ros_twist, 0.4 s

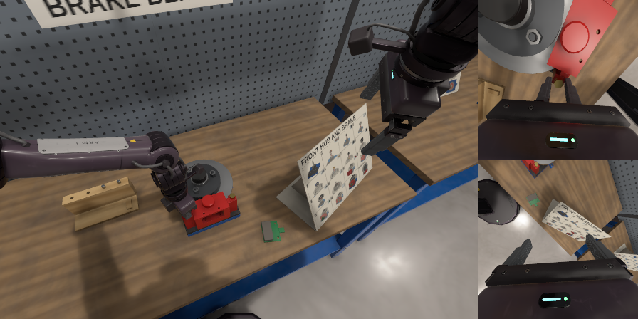R 444 -235 521, 29 0 -96, 94 -19 28, 110. L 458 174 130, 0 0 -100, -73 -69 0, 26. Base. Head 0 50. Camera 133 0 787, 64 0 -77, 0 -100 0

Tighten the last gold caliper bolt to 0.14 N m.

right_twist: {linear: {x: 0.000, y: 0.001, z: 0.000}, angular: {x: 0.00, y: 0.00, z: 0.00}}
right_gripper: {position: 0.110}
left_twist: {linear: {x: 0.001, y: 0.001, z: -0.002}, angular: {x: 0.00, y: 0.01, z: 2.19}}
left_gripper: {position: 0.026}
cmd_vel: {linear: {x: 0.000, y: 0.000}, angular: {z: 0.000}}
head: {pan: 0.00, tilt: 0.00}
